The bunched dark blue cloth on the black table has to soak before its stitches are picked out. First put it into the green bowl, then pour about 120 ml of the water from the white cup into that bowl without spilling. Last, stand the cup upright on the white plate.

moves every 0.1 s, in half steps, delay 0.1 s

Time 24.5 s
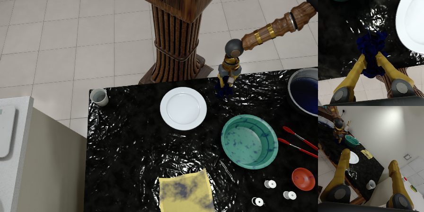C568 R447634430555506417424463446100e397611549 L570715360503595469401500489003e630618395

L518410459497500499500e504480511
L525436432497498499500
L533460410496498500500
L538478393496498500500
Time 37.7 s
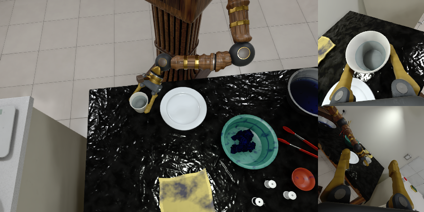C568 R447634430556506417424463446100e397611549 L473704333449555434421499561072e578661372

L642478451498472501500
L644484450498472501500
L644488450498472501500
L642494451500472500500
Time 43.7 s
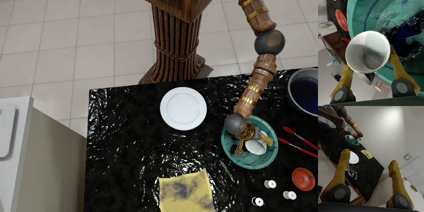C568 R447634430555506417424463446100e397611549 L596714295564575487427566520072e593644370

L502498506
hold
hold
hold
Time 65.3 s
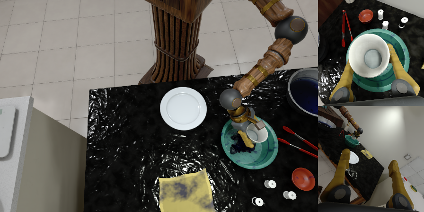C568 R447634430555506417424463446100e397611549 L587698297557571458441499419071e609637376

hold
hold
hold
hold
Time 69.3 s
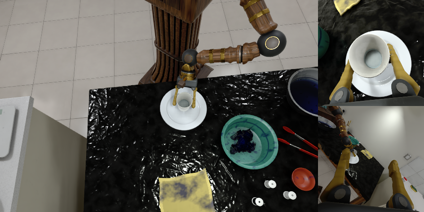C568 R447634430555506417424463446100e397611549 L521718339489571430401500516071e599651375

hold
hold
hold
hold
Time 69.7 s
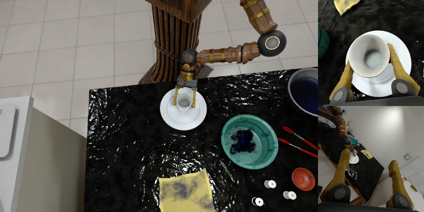C568 R447634430555506417424463446100e397611549 L521718339489571430401500516071e599651375

hold
hold
hold
hold
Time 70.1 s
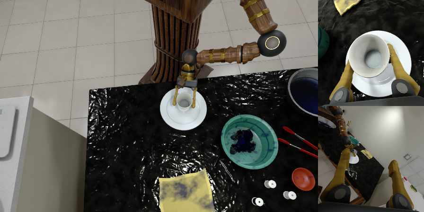C568 R447634430555506417424463446100e397611549 L521718339489571430401500516071e599651375

L501504502
L501510502
L501520504e478522500
L503528503e479526502
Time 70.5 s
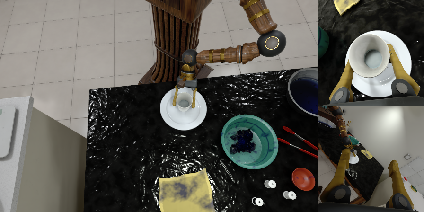C568 R447634430555506417424463446100e397611549 L520719339489571430401500516071e599651375

L503532503
L503534503
L501530504
L501524504
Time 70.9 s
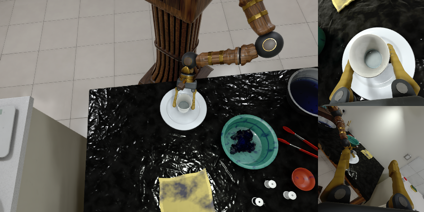C568 R447634430555506417424463446100e397611549 L521724339489571430401500516071e598654376

L503516503
hold
hold
L501500502
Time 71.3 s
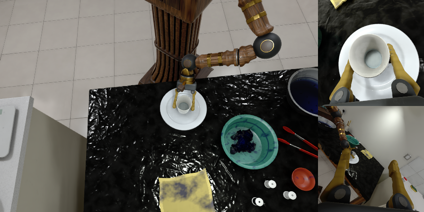C568 R447634430555506417424463446100e397611549 L521727339489571430401500516071e597656376

hold
hold
hold
hold
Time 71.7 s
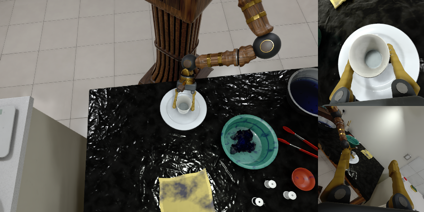C568 R447634430555506417424463446100e397611549 L521728339489571430401500516071e597656376

L503500503
L503502503
L503504503
L501504502500498500500
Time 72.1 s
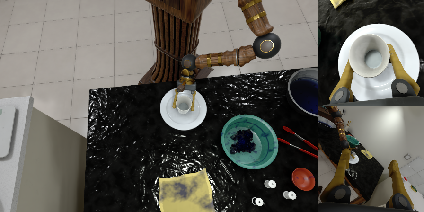C568 R447634430555506417424463446100e397611549 L521728339489571430401500516071e597656376

L501504502
L501506502
L501498502500500500500
L503498503
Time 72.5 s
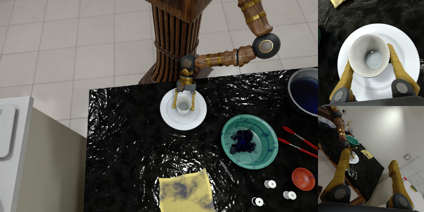C568 R447634430555506417424463446100e397611549 L520728339489570430401500515071e596656376

hold
hold
hold
hold
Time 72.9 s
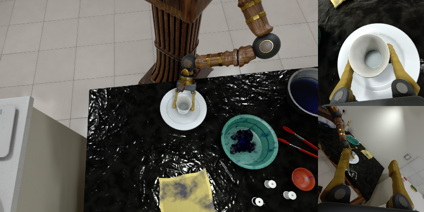C568 R447634430555506417424463446100e397611549 L521728339489571430401500516071e597656376

hold
hold
L501498502500500500528
hold
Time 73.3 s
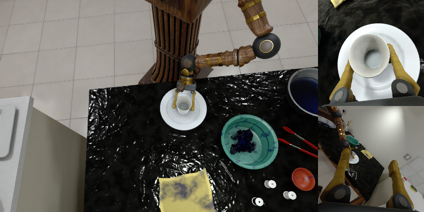C568 R447634430555506417424463446100e397611549 L521728339489571430401500516071e597656376

hold
hold
L503498503
L504494505
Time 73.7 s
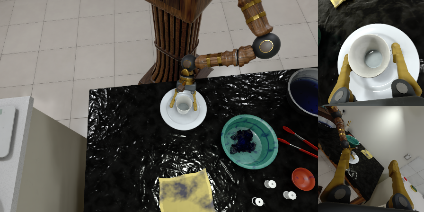C568 R447634430555506417424463446100e397611549 L520728339489571430401500516099e597656376

L504490509
L505480517
L506468526
L508454536
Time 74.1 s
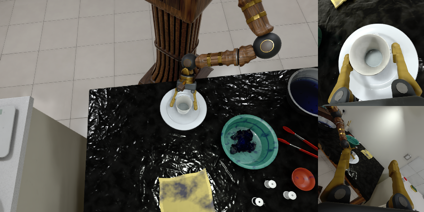C568 R447634430555506417424463446100e397611549 L521727340489571430401500516099e597655376

L509442544
L510432552
L511426560
L511424562
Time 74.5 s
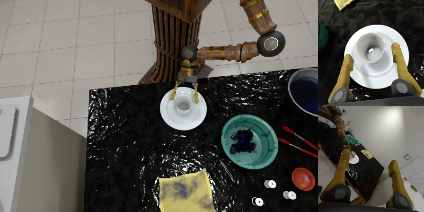C568 R447634430555506417424463446100e397611549 L522718346489571430401500516099e600652376

L511426562
L512438551
L509454539
L506470526
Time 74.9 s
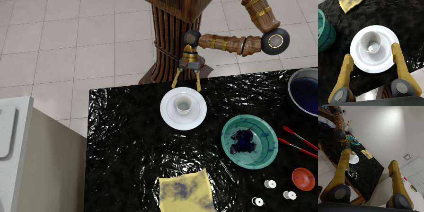C568 R447634430555506417424463446100e397611549 L523706356489571430401500516099e601649375

L504484516
hold
hold
hold
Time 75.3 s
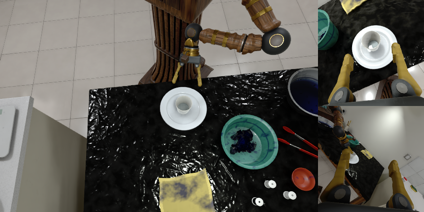C568 R447634430555506417424463446100e397611549 L524703359489571430401500516099e601649375

hold
hold
hold
hold
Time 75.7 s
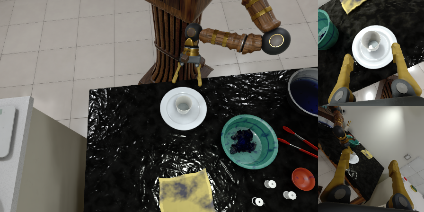C568 R447634430555506417424463446100e397611549 L524703359489571430401500516099e601649375

hold
hold
hold
hold
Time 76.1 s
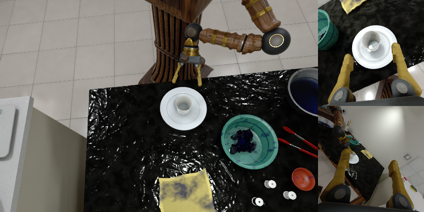C568 R447634430555506417424463446100e397611549 L524703359489571430401500516099e601649375

hold
hold
hold
hold
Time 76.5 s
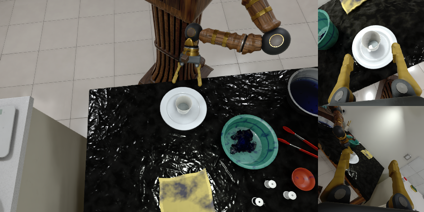C568 R447634430555506417424463446100e397611549 L524703359489571430401500516099e601649375

hold
hold
hold
hold
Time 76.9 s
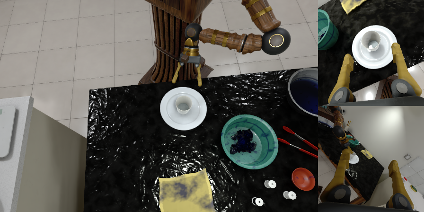C568 R447634430555506417424463446100e397611549 L524703359489571430401500516099e601649375

done
